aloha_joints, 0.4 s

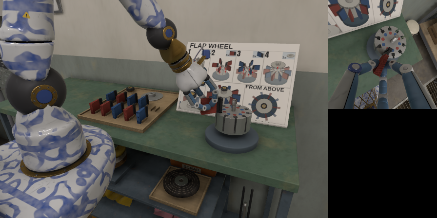R joints 22 7 -18 138 -7 3 109, 384 -280 139, 39 -37 -84, -76 -64 -7, 6, tips 0 -16 147, 8 5 145, -6 6 145. Torso joints 501. Base. Camera -208 -443 411, 80 42 -43, 45 -89 -5
[0.392, 0.118, -0.308, 2.406, -0.129, 0.055, 1.902, 0.05, 0.000, -0.016, 0.147, 0.008, 0.005, 0.145, -0.006, 0.006, 0.145, 0.501, 0.000, 0.000, 0.000]

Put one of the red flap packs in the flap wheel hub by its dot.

[0.455, 0.123, -0.256, 2.413, -0.111, 0.040, 1.873, 0.00, 0.000, 0.002, 0.137, 0.005, -0.006, 0.140, -0.003, -0.007, 0.140, 0.501, 0.000, 0.000, 0.000]
